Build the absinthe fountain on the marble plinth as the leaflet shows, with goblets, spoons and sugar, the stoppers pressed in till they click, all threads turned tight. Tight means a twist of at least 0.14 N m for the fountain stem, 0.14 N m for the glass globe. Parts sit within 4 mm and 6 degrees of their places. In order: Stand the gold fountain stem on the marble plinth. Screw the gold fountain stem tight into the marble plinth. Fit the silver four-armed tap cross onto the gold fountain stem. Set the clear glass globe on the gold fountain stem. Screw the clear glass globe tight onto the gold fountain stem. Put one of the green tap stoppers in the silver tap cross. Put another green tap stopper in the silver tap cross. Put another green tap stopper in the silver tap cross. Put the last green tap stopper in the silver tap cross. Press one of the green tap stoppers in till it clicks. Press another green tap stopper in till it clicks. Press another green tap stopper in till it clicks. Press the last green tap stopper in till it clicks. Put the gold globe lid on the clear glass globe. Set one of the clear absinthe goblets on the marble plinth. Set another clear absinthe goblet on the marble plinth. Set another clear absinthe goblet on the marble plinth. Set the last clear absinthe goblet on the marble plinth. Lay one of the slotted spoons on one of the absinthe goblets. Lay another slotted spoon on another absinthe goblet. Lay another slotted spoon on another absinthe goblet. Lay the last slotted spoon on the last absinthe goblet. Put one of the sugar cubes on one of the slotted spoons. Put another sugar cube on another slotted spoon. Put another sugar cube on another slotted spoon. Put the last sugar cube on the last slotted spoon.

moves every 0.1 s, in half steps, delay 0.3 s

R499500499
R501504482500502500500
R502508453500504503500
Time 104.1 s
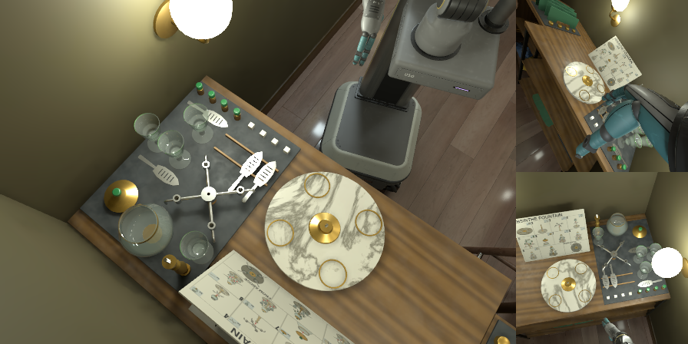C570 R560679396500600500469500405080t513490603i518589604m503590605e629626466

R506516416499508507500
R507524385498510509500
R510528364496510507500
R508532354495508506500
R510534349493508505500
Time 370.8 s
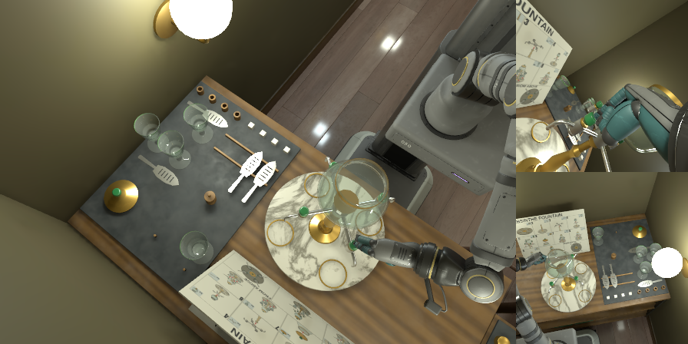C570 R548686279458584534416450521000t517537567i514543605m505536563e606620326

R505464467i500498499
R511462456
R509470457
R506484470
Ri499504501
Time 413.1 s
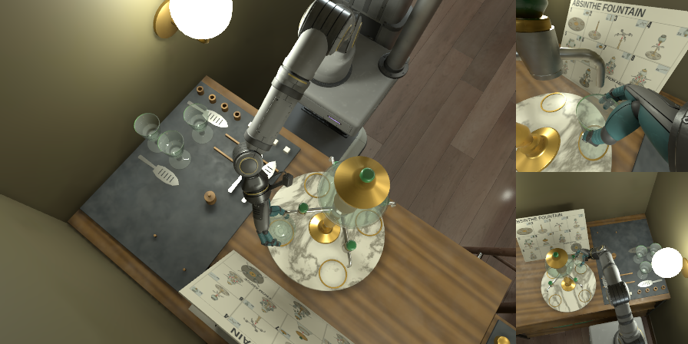C570 R510725295559580490463516409056t513507604i520578605m506575605e529644379

R505504518483500506500t501527496i501493501m499486498
R505504518486500506500
R505504515487500505500
R502504510
hold
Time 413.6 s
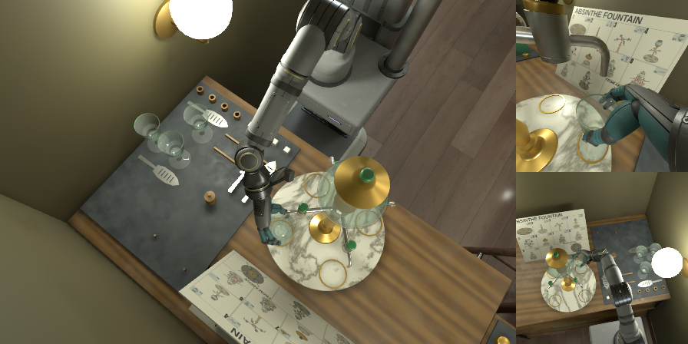C570 R511726296556581483462507408056t513507604i520578606m505574605e528643381

hold
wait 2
R500502500t501520498i500494501m499490499
Rt500507500i500498500m500496500
Rt500499500i500501500m500501500
Rt500499500m500501500
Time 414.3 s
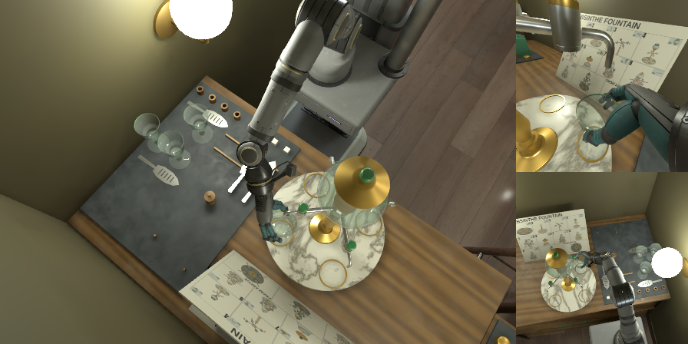C570 R511727298555581480462502407057t512507605i521578606m505575605e528641383

Rt500499500i500502500m500502500
Rt500498500i500502500m500503500
Rt500494500i500506500m500506500
Rt500486499i499509499m500510500
Ri499508498m500509500
Ri499505498
Ri500502500
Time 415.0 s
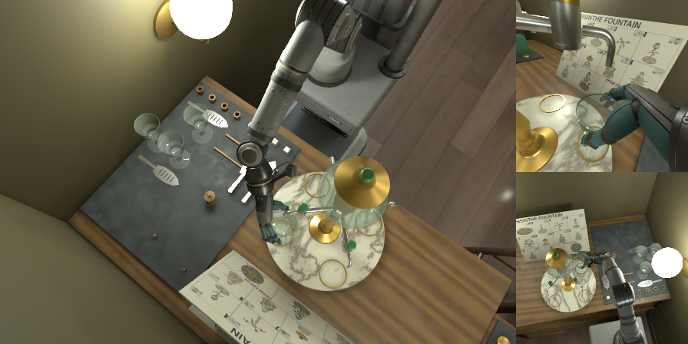C570 R511727298555581480462503407069t512501605i521585605m505580605e528641383

Ri500499500
Rt500501500
hold
hold
hold
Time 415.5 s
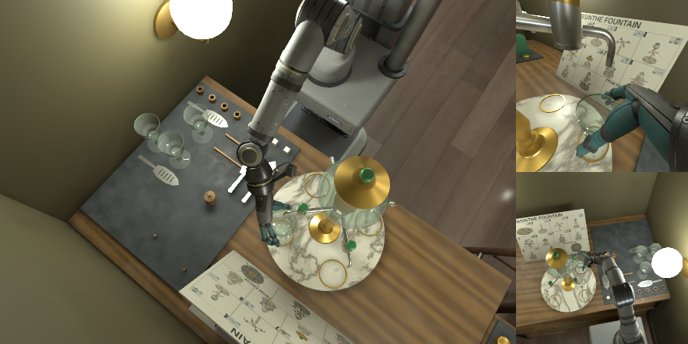C570 R511727298555581480462503407080t512491604i520589604m505588605e528641383

R482480508i500499501
R461458516
R441432530500502503500
R433416544503502508500t500499500
R450412570508506518500t500498500i500501500m500502500
R471418595514508529500
R484428610519510536500
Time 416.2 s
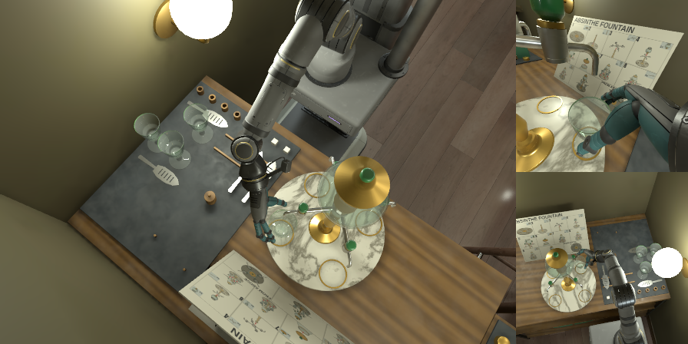C570 R507722300555581480462502408080t512492604i520588605m505588605e528640385

R486436614522512541500
R478446610523514543500
R472454602523514543500
R464464594525514541500
R456470584525514541500
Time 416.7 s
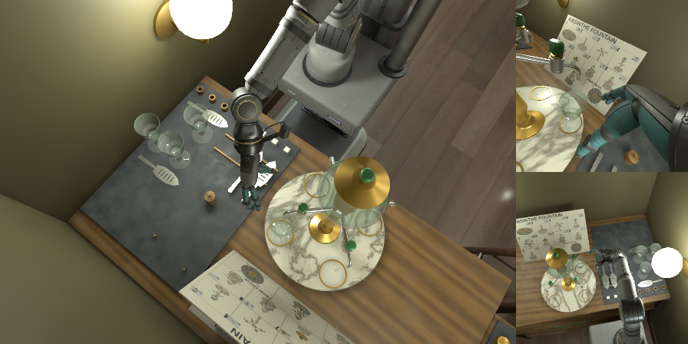C570 R500707318537592485456503410080t512490603i520588605m506589605e537629402

R447476573526516543500
R439482564526516543500
R432490554527516541500
R427498547529516540500
R421504539529516540500
